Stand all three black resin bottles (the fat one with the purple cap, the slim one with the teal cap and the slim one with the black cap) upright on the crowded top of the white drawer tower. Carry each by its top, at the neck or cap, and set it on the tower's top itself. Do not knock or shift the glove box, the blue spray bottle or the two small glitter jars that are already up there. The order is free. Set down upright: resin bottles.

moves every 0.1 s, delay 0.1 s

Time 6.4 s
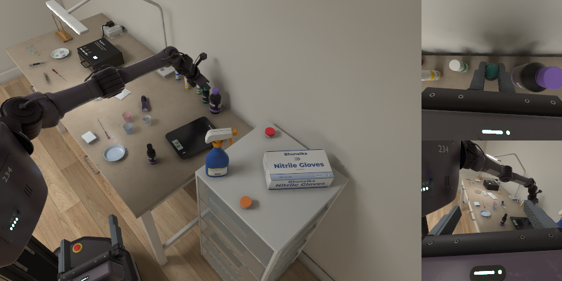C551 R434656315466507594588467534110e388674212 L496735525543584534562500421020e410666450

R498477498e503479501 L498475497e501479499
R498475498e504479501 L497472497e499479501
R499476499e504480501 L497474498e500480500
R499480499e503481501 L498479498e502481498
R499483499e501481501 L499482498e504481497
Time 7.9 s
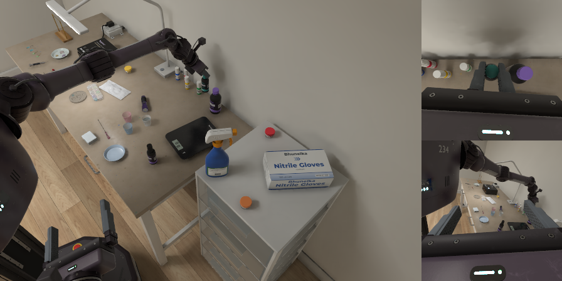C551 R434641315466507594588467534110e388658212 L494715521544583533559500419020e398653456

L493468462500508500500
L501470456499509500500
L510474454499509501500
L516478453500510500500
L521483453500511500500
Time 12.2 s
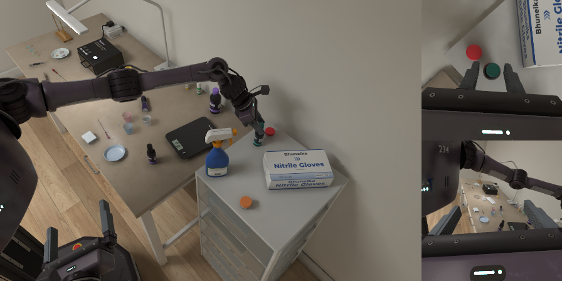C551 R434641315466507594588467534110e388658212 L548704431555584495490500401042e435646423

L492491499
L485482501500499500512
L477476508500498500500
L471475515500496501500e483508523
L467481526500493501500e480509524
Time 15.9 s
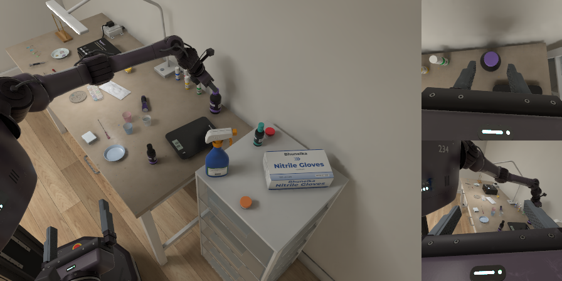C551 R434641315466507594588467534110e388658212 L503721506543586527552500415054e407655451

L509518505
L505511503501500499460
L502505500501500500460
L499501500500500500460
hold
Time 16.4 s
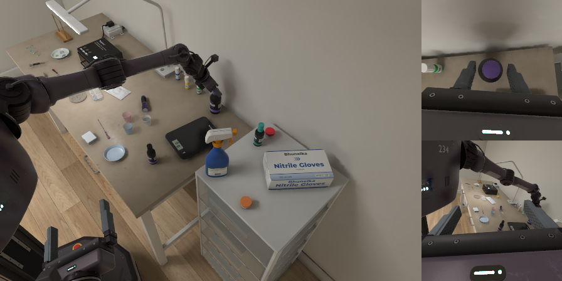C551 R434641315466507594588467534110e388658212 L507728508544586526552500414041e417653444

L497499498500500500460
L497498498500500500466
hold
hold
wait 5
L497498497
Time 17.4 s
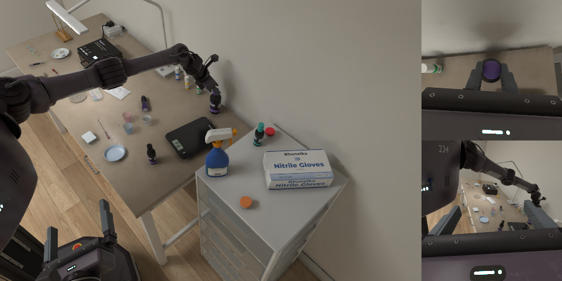C551 R434641315466507594588467534110e388658212 L507728508544586526552499414028e417652444

L496498497
hold
hold
hold
L499488496
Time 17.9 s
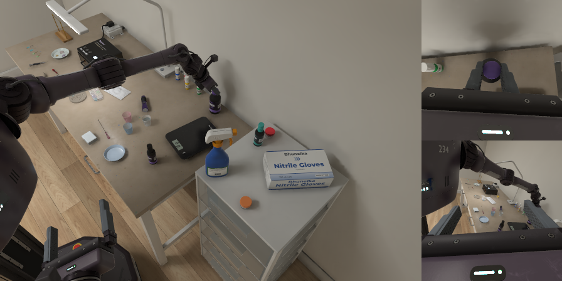C551 R434641315466507594588467534110e388658212 L506728508544586526552499414028e416653445

L499476494
L501465487501501500500
L504459478500503500500
L507458468500505499500
L510461461500505499500e497500502
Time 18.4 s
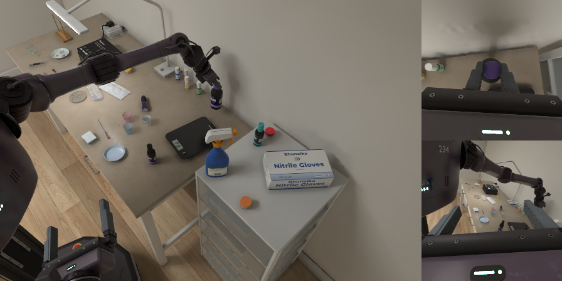C551 R434641315466507594588467534110e388658212 L509710499545586525548500412028e408652451

L511466457500505500500
L512469456500506500500
L513471454500506500500
L513473453499506500500
L513475452500507500500
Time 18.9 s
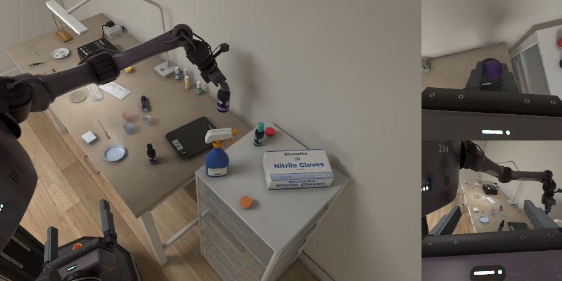C551 R434641315466507594588467534110e388658212 L517693472548586519537500407028e411652449

L513476451500507500500
L513477451500506499500
L512478451500507499500
L512479450500507500500
L513480450500507500500
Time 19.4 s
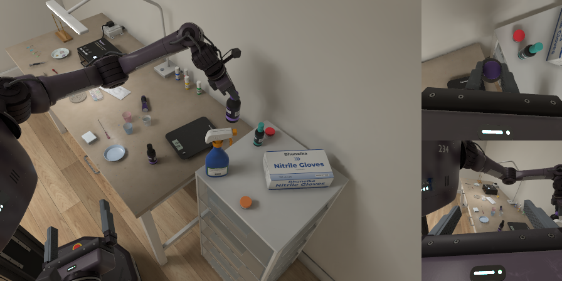C551 R434641315466507594588467534110e388658212 L525682448550586514526500403028e421649441

L513481450500507500500
L512482450500507500500
L512483449499507500500e518483480
L512484449499507500500e517478480
L512485450500506500500
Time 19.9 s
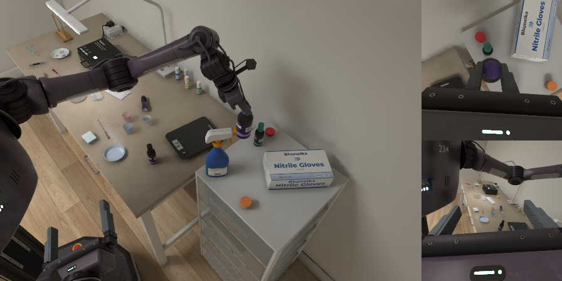C551 R434641315466507594588467534110e388658212 L534672417551586506512500401028e431642430

L512487449500506499500
L513489448500507499500
L513491448500507500500
L512494448500506500500
L511498448500506499500
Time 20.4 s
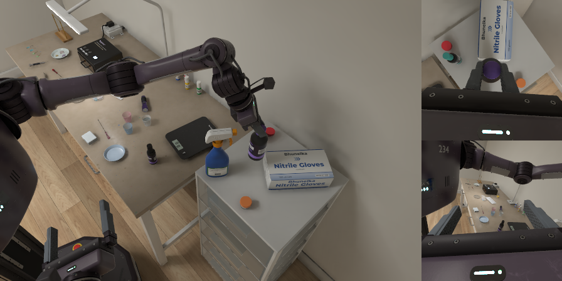C551 R434641314466507594588467534110e388658212 L542669388551586500499500400028e440635413

L511504449500506499500
L511511451500506500500
L509522457500506500500
L507532464500505499500
L504540476499504499500
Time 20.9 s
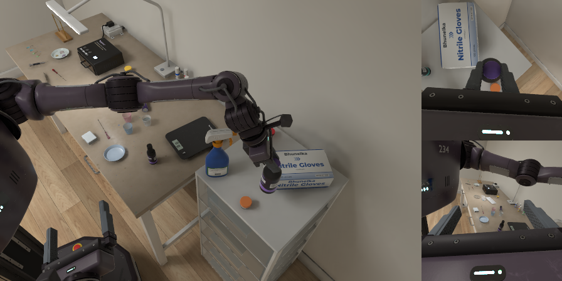C551 R434641314466507594588467534110e388658212 L549681364551586495489500401028e443634395

L501540487499504500500
L499533496
L497522500
L496513501
L497507502
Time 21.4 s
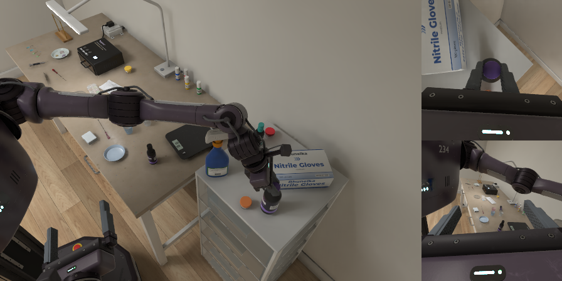C551 R434641314466507594588467534110e388658212 L550695361551586493486500401028e443641393

L497503502
L497502501
L497503501
hold
hold
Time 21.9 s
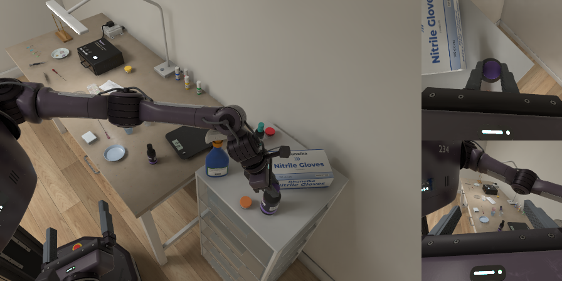C551 R433641314466507594588467534110e388658212 L550695361551586493486500401028e443642393

L497503501500500500522
L497502501
hold
L497502501500500501500
hold
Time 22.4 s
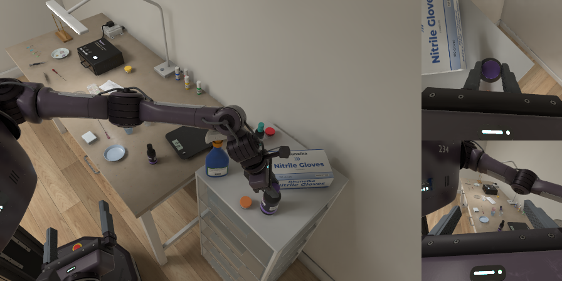C551 R434641314466507594588467534110e388658212 L549696361551586493486500401047e443642393

hold
hold
hold
hold
hold
hold
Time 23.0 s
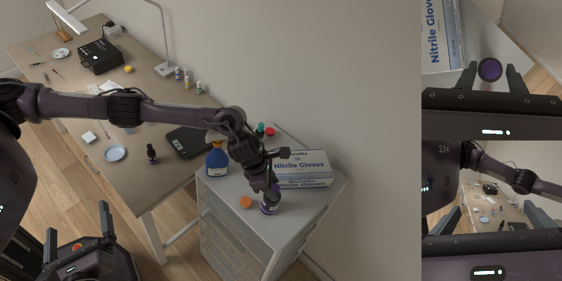C551 R434641314466507594588467534110e388658212 L549696361551586493486500401050e443642393

hold
L497499502
L497500504
L497500504
hold
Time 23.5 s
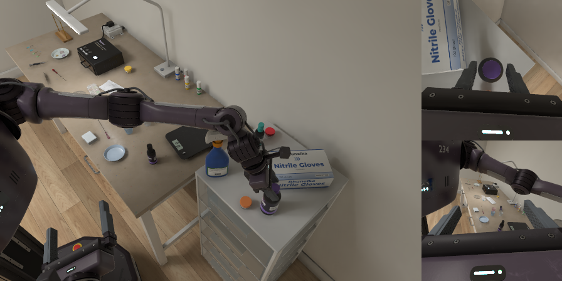C551 R434641314466507594588467534110e388658212 L549696362551586493486500401050e443642393

hold
L492490502
L485482502500500500494
L473480501
L461484499500499501500
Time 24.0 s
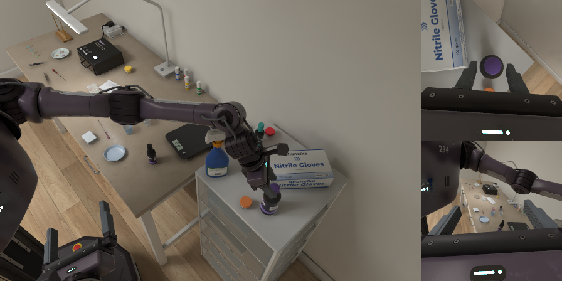C551 R434641314466507594588467534110e388658212 L545691362551586493486500401050e442644401

L453495498500497501500e491526522
L449506497499497502500e490526519
L449512499499497502500e491507527
L449516502500496502500e491488536
L448520507500496503500e490485535
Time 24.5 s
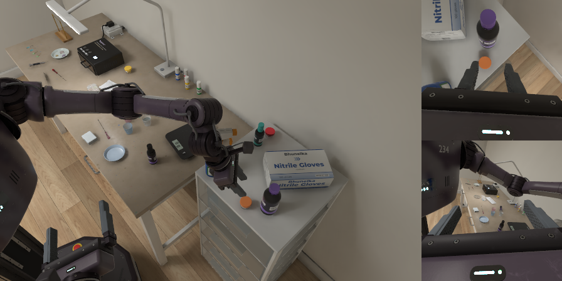C551 R434641314466507594588467534110e388658212 L520692361550586495491500400044e436651418

L449522511500496504500e488490532
L452522515500496503500e486490531
L455522519499496503500e484486531
L457522524499496503500e482483530
L458521529500496503500e480482529
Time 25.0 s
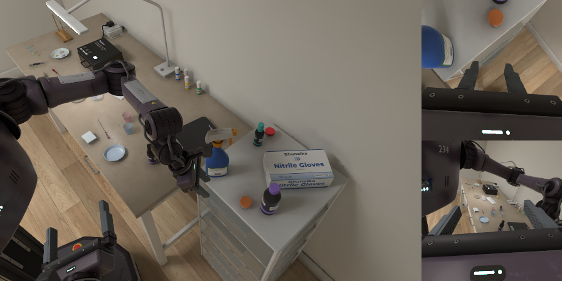C551 R434641314466507594588467534110e388658212 L491705370546589499500499400044e427643436

L460519532500496503500e477483529
L461517534500496503500e474487528
L463515536500496503500
L464514538500496503500
L465512539500496502500
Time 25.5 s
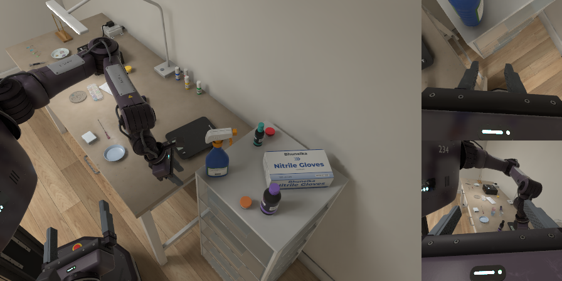C551 R434641314466507594588467534110e388658212 L470715389542591503508499400044e409638453

L466510540500496502500
L466508540500496502500
L466507540500496502500
L466506541500497502500
L466505541500497502500
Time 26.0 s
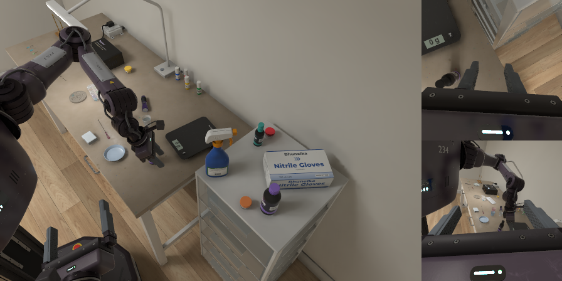C551 R434641315466507594588467534110e388658212 L453719409538592505515499401044e380636464

L466504540500497502500
L468504537500497502500
L475506531
L483507522500499500500
L491505512500499500500
